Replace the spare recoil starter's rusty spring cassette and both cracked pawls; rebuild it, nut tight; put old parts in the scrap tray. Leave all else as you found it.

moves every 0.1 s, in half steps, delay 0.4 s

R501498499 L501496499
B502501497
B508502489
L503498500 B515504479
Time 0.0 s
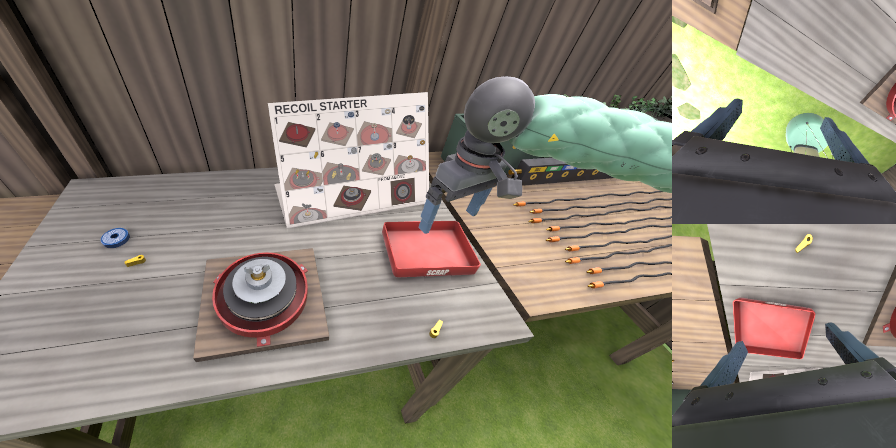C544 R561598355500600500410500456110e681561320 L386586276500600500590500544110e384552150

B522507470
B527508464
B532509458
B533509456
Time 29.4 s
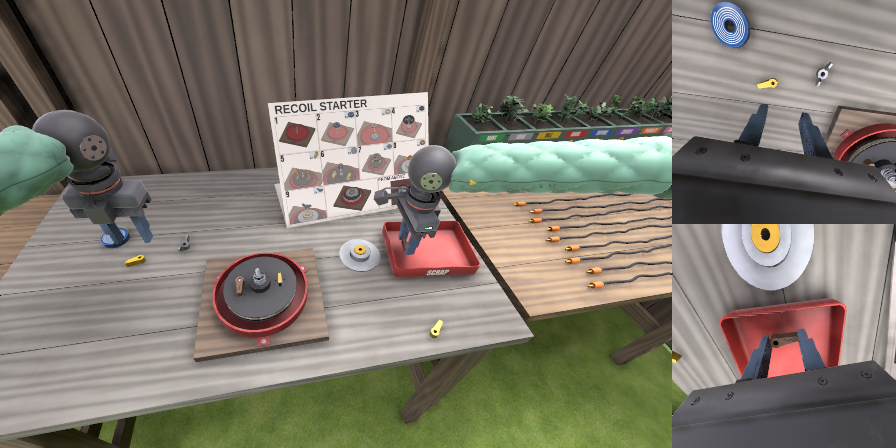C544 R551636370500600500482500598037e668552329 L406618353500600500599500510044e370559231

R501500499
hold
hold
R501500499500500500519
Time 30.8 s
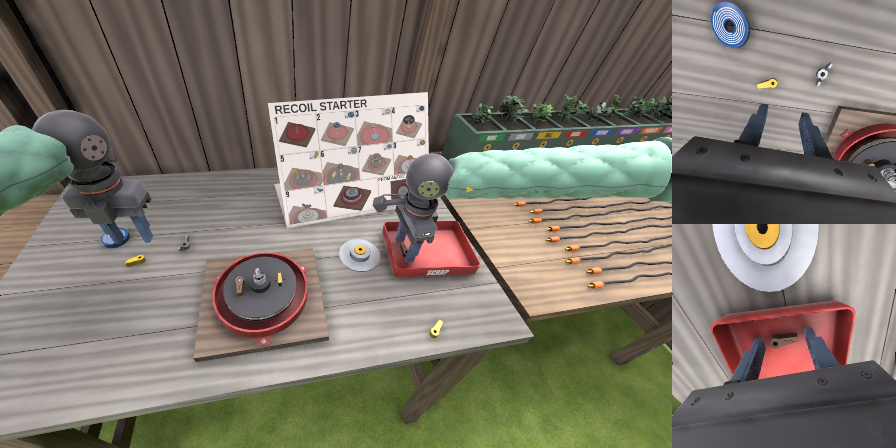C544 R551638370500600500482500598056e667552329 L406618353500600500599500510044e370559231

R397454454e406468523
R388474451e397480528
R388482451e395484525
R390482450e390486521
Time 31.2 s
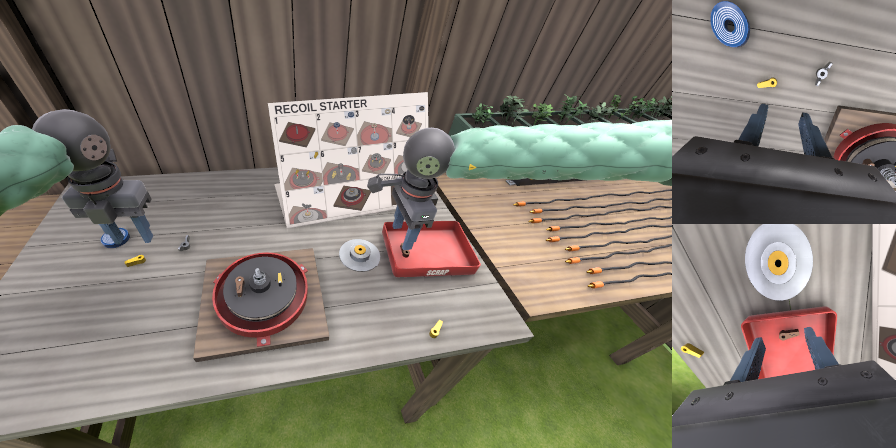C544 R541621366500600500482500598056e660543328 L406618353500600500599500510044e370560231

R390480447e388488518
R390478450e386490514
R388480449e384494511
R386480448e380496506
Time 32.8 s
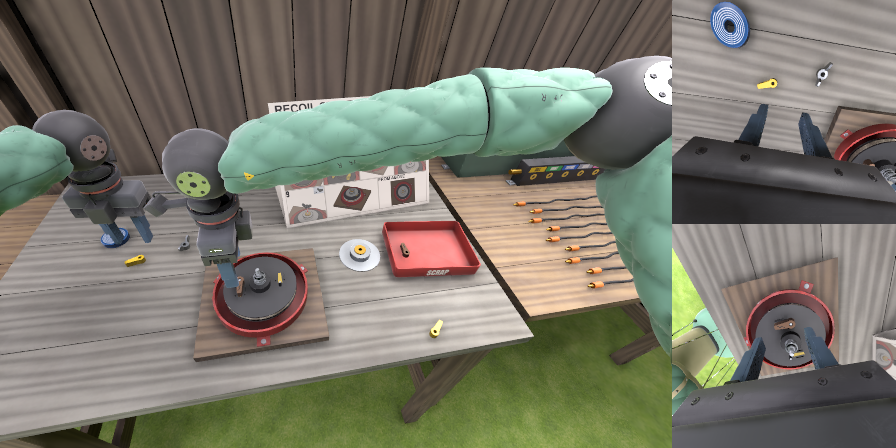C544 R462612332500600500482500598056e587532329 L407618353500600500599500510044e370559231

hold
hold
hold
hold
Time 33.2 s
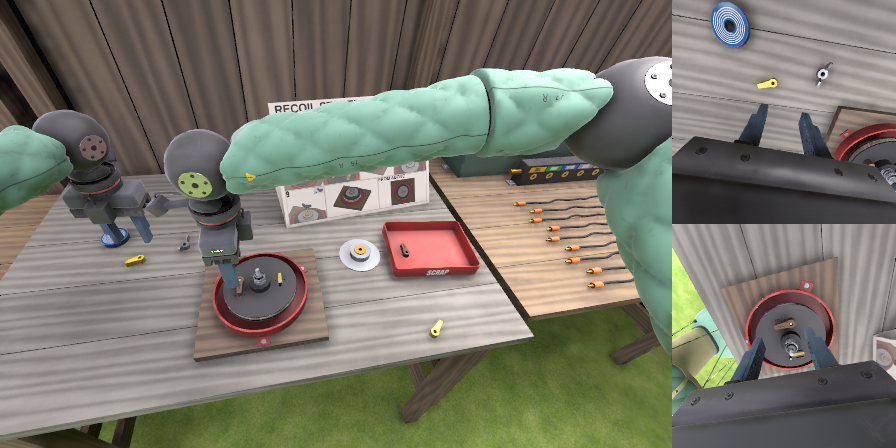C544 R462612332500600500482500598056e587532330 L406618353500600500599500510044e370559231

R504496499
hold
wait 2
R503512500
R503530500
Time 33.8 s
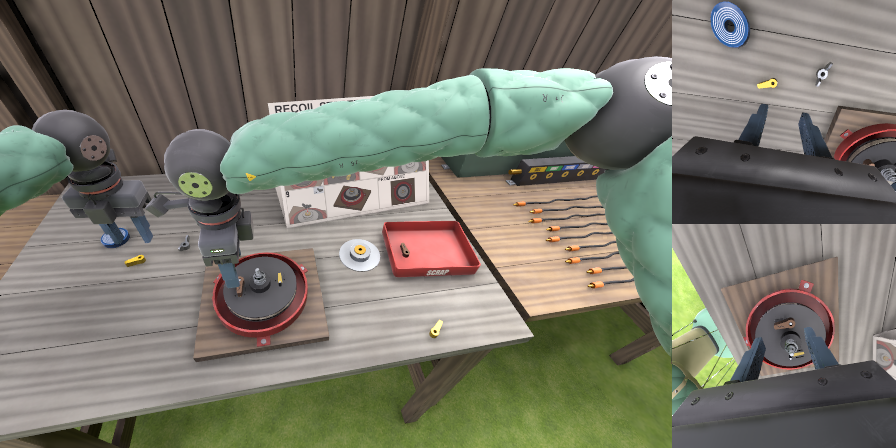C544 R462612332500600500482500598056e587532330 L406618353500600500599500510044e370559231

R503544500
R501548499
R501542499
R503530497
R503516497
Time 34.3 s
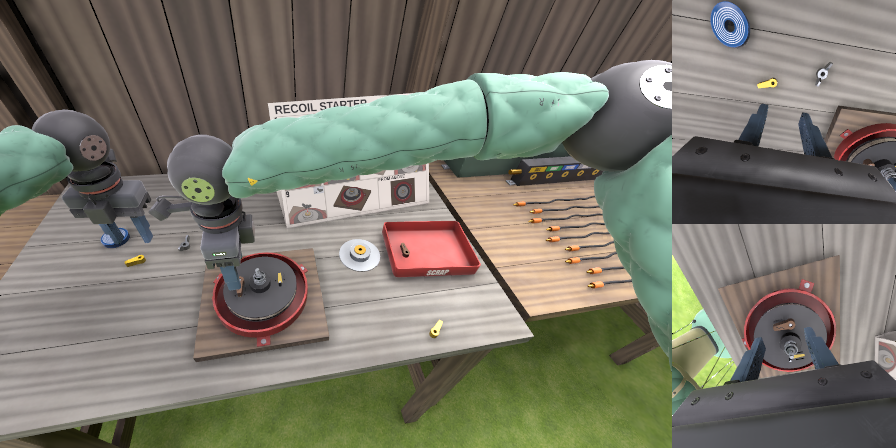C544 R462616332500600500482500598056e586535331 L406618353500600500599500510044e370559231

R503506497
R501502499
hold
hold
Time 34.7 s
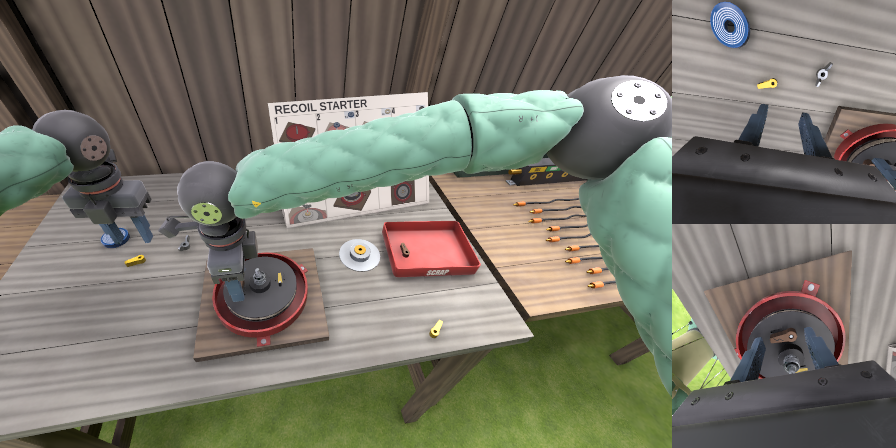C544 R462625332500600500482500598056e585538333 L406618353500600500599500510044e370559231

hold
R503496497500500500460
R503496497500500500460
R501496499500500500460
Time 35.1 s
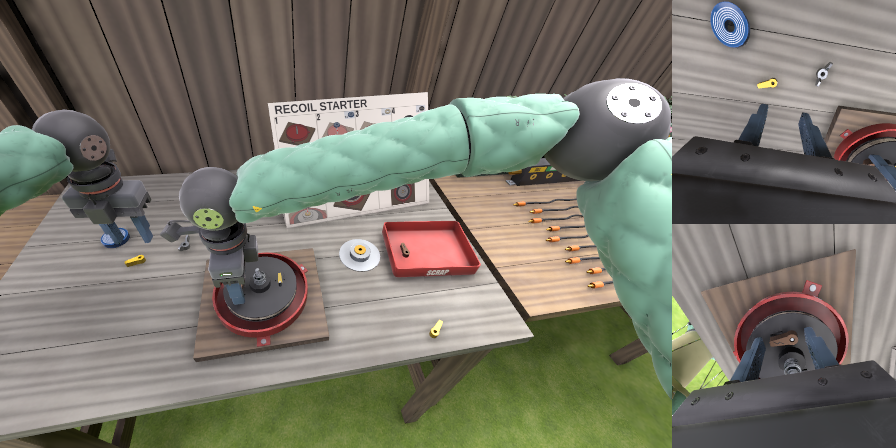C544 R462626332500600500482500598056e585539333 L406618353500600500599500510044e370559231

R501496499500500500490
R501476499501500501490
R503438497501500501490e496482490
R507400499e503466483
R513374502e509462480
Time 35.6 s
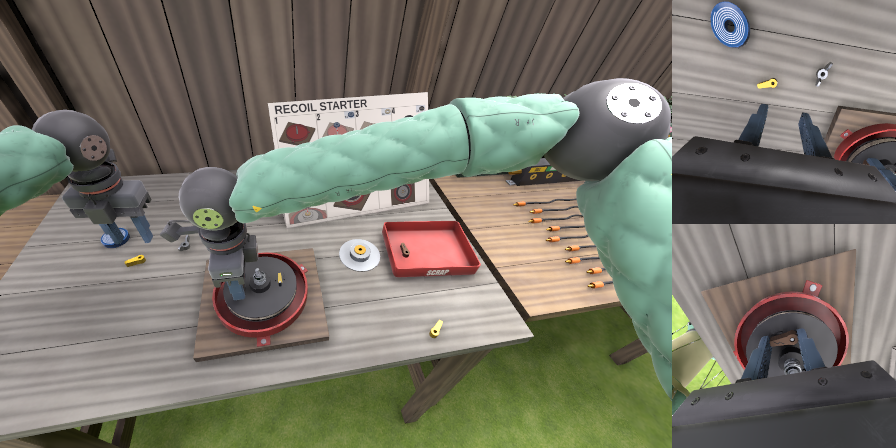C544 R462626332500600500482500598037e585539333 L406618353500600500599500510044e370559231

R539392513e531472490 L520494492500506500514
R581438531e568490505 L550490486500520500500
R615488543e594508518 L584484478501534501500
R627516548e603522521 L608480472501544501500
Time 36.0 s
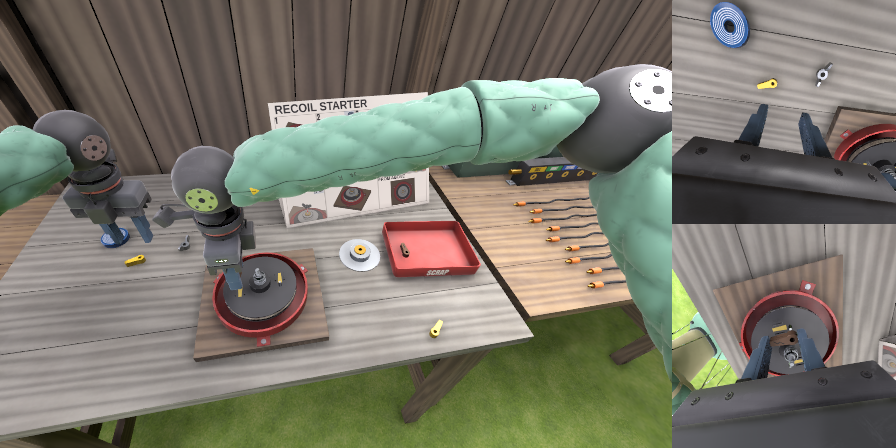C544 R462611332500600500482499598037e588530329 L406618353500600500599500510044e370559231

R627530548e601528520 L620478467500548500500
R625536545e600532516 L620480464499550499500
R622534545e597532510 L616480465499550499500
R625534545e602536506 L617480464500550500500
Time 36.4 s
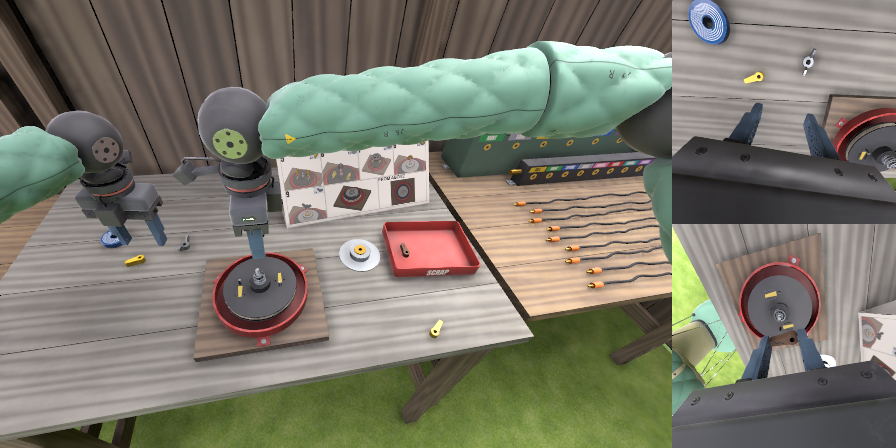C544 R476600338499600501482499598037e603528329 L416617350500600501600500497058e371558232

R627534548e602540503 L621478465500550500500
R626532546e598540499 L620480467500552500500
R627534548e598542493 L607490471499546499500
R625534545e594542489 L581502476499534499500
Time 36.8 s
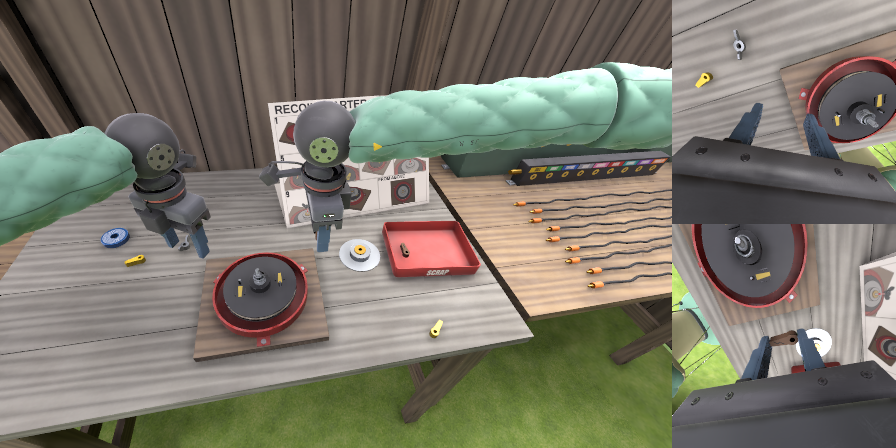C544 R506609350499600500481500598037e634534331 L444612343500600500590500457058e375553237

R623534546e591544486 L553510483499520499500
R620532546e588544483
R606536540e574544485 L504500496
R585538529e554540490
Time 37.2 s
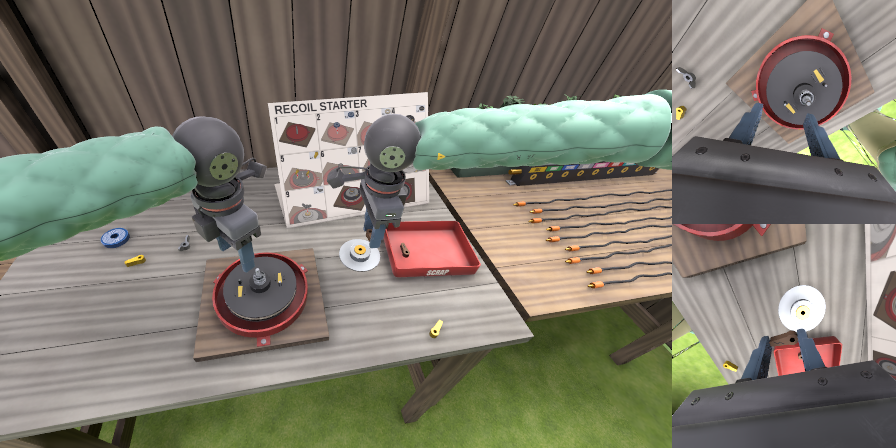C544 R533617360499600500482500598037e657541328 L467610336500600500571500429058e380548245

R553532519 L501498499
R524516508
hold
hold
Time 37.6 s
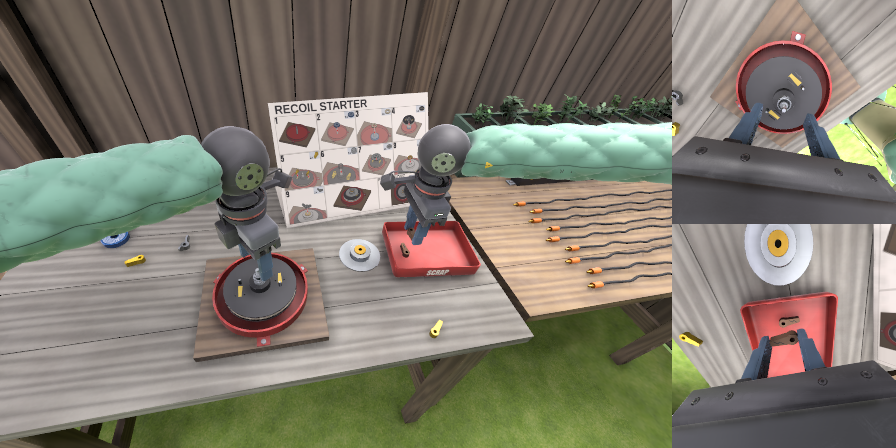C544 R556625369499600500482500598037e675549324 L471612335500600500566500425058e380548246

hold
R501498499
hold
hold
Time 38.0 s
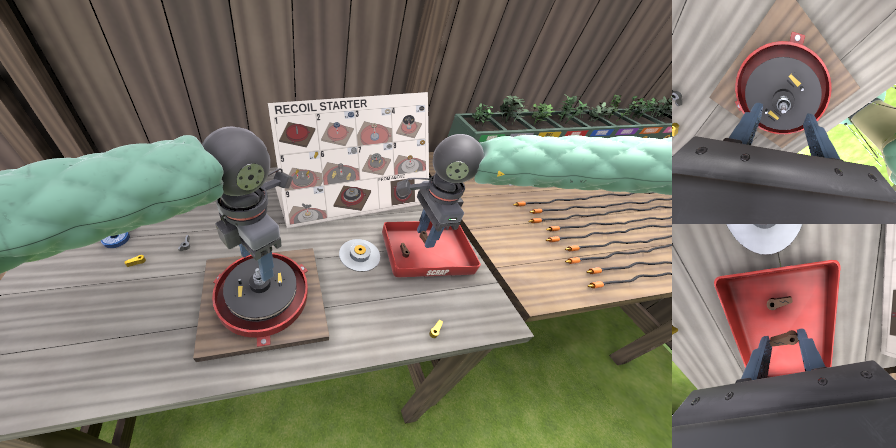C544 R561628371500600500482500598037e677550323 L471612335500600500566500425058e381548247

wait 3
R499498496 L500498497
hold
L499498499
hold
hold
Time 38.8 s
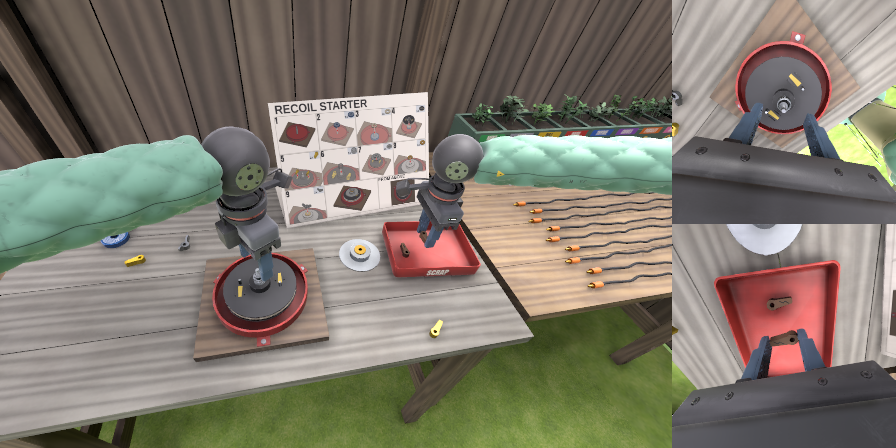C544 R561628371500600500482500598037e677550323 L471612335500600500566500425058e381548247

R501518501 L503512497
R503540503 L503530497501500501500
R503546503 L501546499
R501534501 L501552499
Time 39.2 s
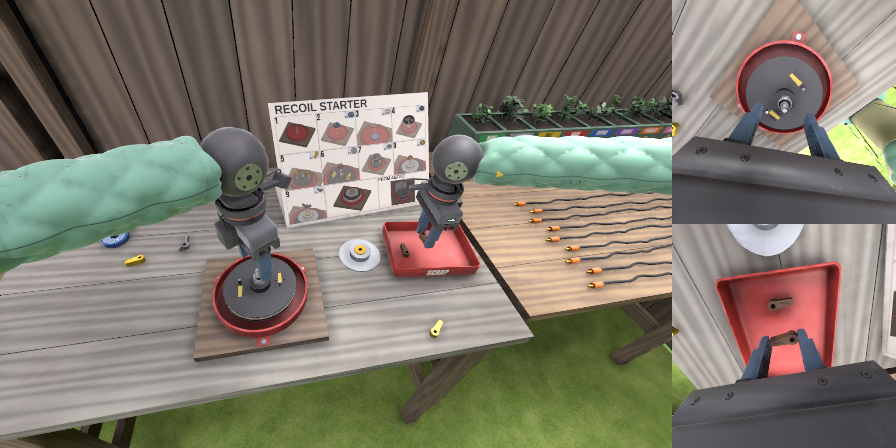C544 R561628371500600500482500598037e677550323 L471612335500600500566500425058e380549246

R501518499 L500546497e502518517
R502508496e488504508 L500532497
R502500496500500500500 L502516496
R500498497 L502508496
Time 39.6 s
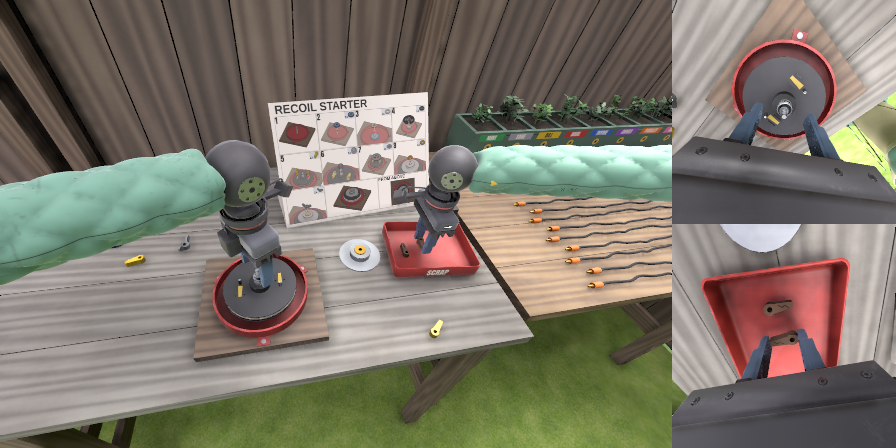C544 R561636372500600500482500598037e676554325 L471619335500600500566500425058e380552248

hold
hold
hold
R501498499
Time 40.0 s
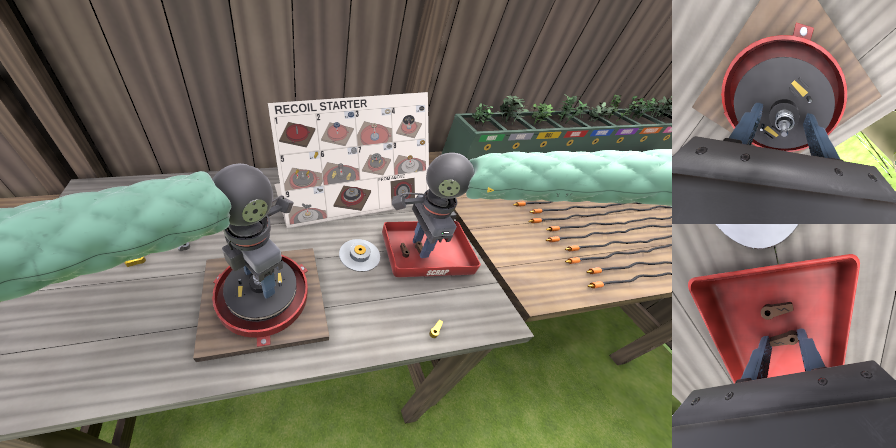C544 R561638371500600500482500598037e676554325 L471626335500600500566500425058e379553249

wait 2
R501498499500500500519 L501498499500500500460
L501498499500500500460
L501498499500500500460
L501496499500500500462
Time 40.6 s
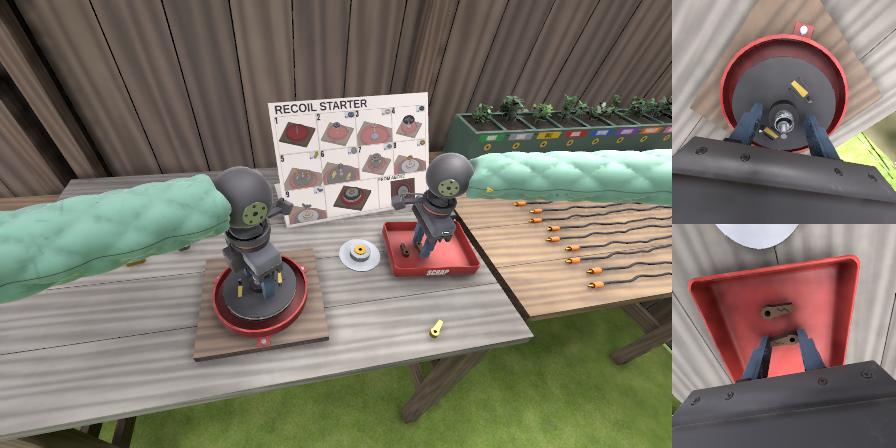C544 R561638371500600500482500598037e676554325 L471626335500600500566500425058e379554249

hold
hold
R497478497 L501476499
R489444494 L501438499
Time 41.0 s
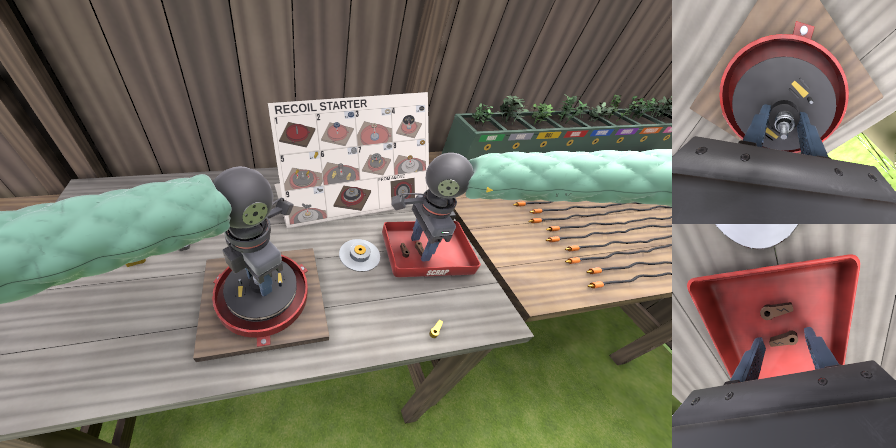C544 R561638371500600500482500598056e676554326 L471626335500600500566500425038e379554249

R464422482 L500402497e511470495
R430420467e437460515 L500380497e514460492
R401438456e413460524 L479394492e503472483
R388454454e401466530 L441432487e484500466
R383464451e394474531 L411478482e466528449
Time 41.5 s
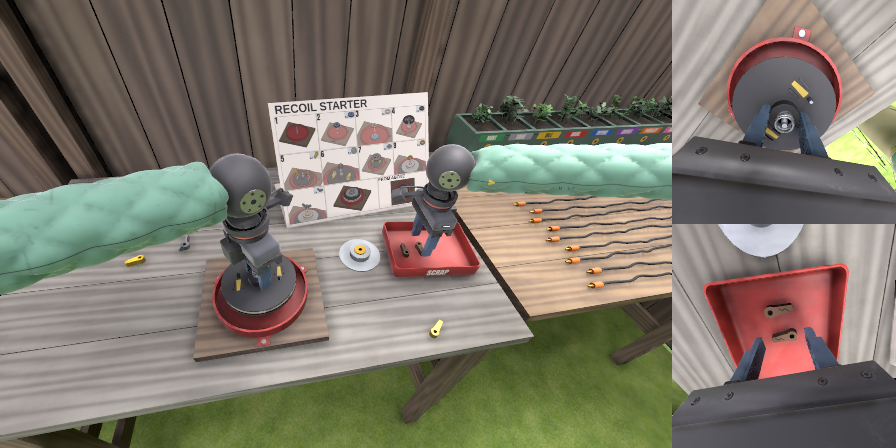C544 R559631371500600500482500598056e675552325 L471619335500600500566500425038e380552248

R381464450e392474528 L397520479e461546444
R384466450e392476522 L396546477e458556444
R385464451e388478518 L399554477e461560446
R388464451e389482514 L403556479e465558448
